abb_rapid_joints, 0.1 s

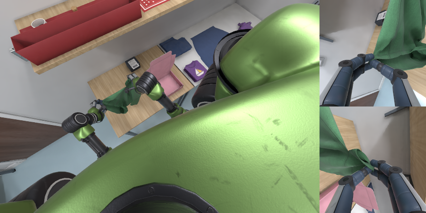R joints -24 -11 142 -3 -105 24, 482 -91 1234, 91 8 -41, 42 -13 90, 0, tips 0 -7 146, 12 3 148, -12 0 146. L joints 4 -12 131 25 -105 4, 489 155 1146, 79 -30 -54, -61 -27 -74, 0, tips 0 1 140, 12 -5 144, -12 -6 144. Torso joints 823. Base. Camera 75 -29 1800, 26 -18 -95, -56 -83 0
T_ROB_R: MoveAbsJ [-24.3,-10.6,142.2,-2.6,-104.8,24.0], vmax, fine, tool0;
T_ROB_R: g_MoveTo 0.0;
T_ROB_R: Set_thumb [0.0,-7.0,145.6];
T_ROB_R: Set_index [11.5,2.8,147.7];
T_ROB_R: Set_middle [-11.5,0.0,146.5];
T_ROB_L: MoveAbsJ [3.9,-12.4,130.7,25.4,-105.2,3.9], vmax, fine, tool0;
T_ROB_L: g_MoveTo 0.0;
T_ROB_L: Set_thumb [0.0,1.5,140.1];
T_ROB_L: Set_index [11.5,-5.2,144.1];
T_ROB_L: Set_middle [-11.5,-5.6,144.0];
Set_torso [822.8];
Set_base [0.0,0.0,0.0];

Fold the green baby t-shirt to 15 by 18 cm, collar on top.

T_ROB_R: MoveAbsJ [-28.0,-8.9,142.2,-7.1,-106.5,24.6], vmax, fine, tool0;
T_ROB_R: Set_thumb [0.0,18.8,130.3];
T_ROB_R: Set_index [11.5,-19.9,135.2];
T_ROB_R: Set_middle [-11.5,-19.5,135.3];
T_ROB_L: MoveAbsJ [4.2,-13.9,130.7,23.4,-103.7,1.4], vmax, fine, tool0;
T_ROB_L: Set_thumb [0.0,-10.4,133.0];
T_ROB_L: Set_index [11.5,6.5,137.8];
T_ROB_L: Set_middle [-11.5,7.4,137.8];
